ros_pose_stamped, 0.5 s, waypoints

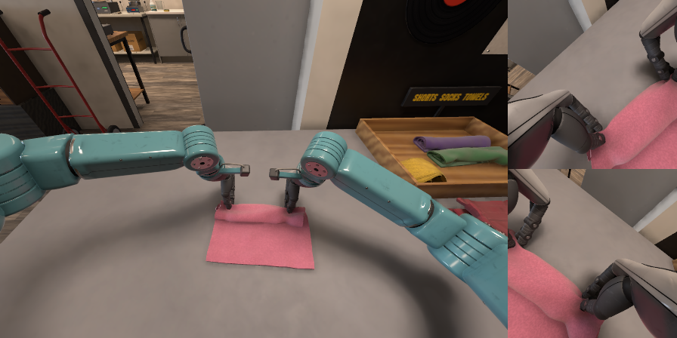R 517 -99 840, -28 11 -95, 96 -6 -29, 0, tips 16 34 125, 22 49 125, 7 49 125. L 532 68 841, -30 -8 -95, -95 7 29, 5, tips 15 -31 124, 20 -48 125, 4 -54 125. Base. Head 0 43. Camera 185 0 1286, 73 0 -68, 0 -100 0
right_pose: {position: {x: 0.5167, y: -0.0989, z: 0.8402}, orientation: {x: -0.724, y: -0.673, z: 0.067, w: 0.136}}
right_gripper: {position: 0.0000}
right_thumb: {thumb_x: 0.0158, thumb_y: 0.0342, thumb_z: 0.1246}
right_index: {index_x: 0.0216, index_y: 0.0493, index_z: 0.1254}
right_middle: {middle_x: 0.0075, middle_y: 0.0487, middle_z: 0.1249}
left_pose: {position: {x: 0.5316, y: 0.0679, z: 0.8407}, orientation: {x: 0.679, y: -0.717, z: -0.076, w: 0.136}}
left_gripper: {position: 0.0051}
left_thumb: {thumb_x: 0.0154, thumb_y: -0.0305, thumb_z: 0.1244}
left_index: {index_x: 0.0203, index_y: -0.0475, index_z: 0.1246}
left_middle: {middle_x: 0.0045, middle_y: -0.0537, middle_z: 0.1247}
base: {forward: 0.0000, left: 0.0000, turn_left: 0.000}
head: {pan: 0.000, tilt: 0.749}

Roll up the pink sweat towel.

right_pose: {position: {x: 0.5186, y: -0.0996, z: 0.8524}, orientation: {x: -0.726, y: -0.678, z: 0.035, w: 0.107}}
right_thumb: {thumb_x: 0.0195, thumb_y: 0.0670, thumb_z: 0.1097}
right_index: {index_x: 0.0180, index_y: 0.0262, index_z: 0.1133}
right_middle: {middle_x: 0.0051, middle_y: 0.0401, middle_z: 0.1198}
left_pose: {position: {x: 0.5339, y: 0.0683, z: 0.8533}, orientation: {x: 0.682, y: -0.722, z: -0.044, w: 0.106}}
left_gripper: {position: 0.0000}
left_thumb: {thumb_x: 0.0189, thumb_y: -0.0645, thumb_z: 0.1106}
left_index: {index_x: 0.0187, index_y: -0.0294, index_z: 0.1149}
left_middle: {middle_x: 0.0044, middle_y: -0.0431, middle_z: 0.1194}
